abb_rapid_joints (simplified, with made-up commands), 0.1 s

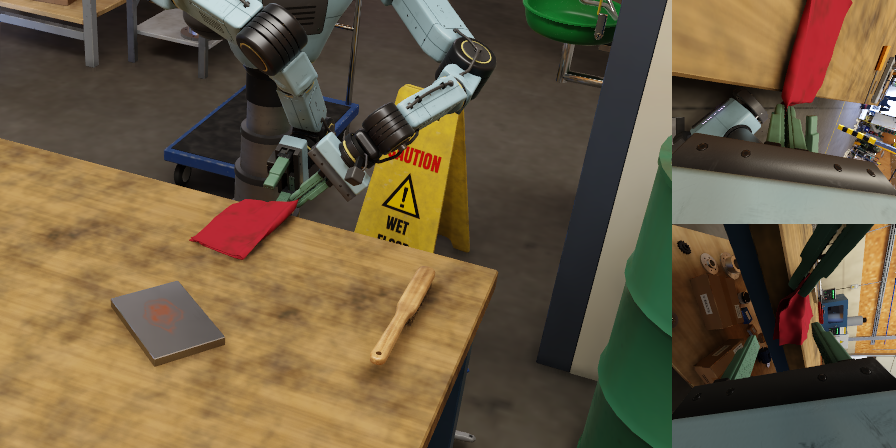R joints 89 -16 -146 107 66 -113 90, 362 -133 -11, 69 -67 -27, 19 -19 96, 74. L joints 67 12 -81 75 105 -63 13, 422 -106 21, -28 -63 -72, -52 -53 67, 3. Torso joints 295. Camera 1809 -737 885, -76 39 -51, 41 91 8
T_ROB_R: MoveAbsJ [89.3,-16.0,-145.8,107.3,65.5,-112.8,89.9], v10, fine, tool0;
T_ROB_R: g_MoveTo 74.2;
T_ROB_L: MoveAbsJ [66.7,11.7,-80.6,75.2,104.7,-63.4,13.1], v10, fine, tool0;
T_ROB_L: g_MoveTo 2.6;
Set_torso [295.5];

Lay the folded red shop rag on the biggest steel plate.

T_ROB_R: MoveAbsJ [89.7,-15.4,-146.2,107.1,64.9,-112.1,89.3], v30, fine, tool0;
T_ROB_L: MoveAbsJ [66.6,11.6,-80.5,75.1,104.7,-63.4,13.1], v10, fine, tool0;
T_ROB_L: g_MoveTo 2.1;
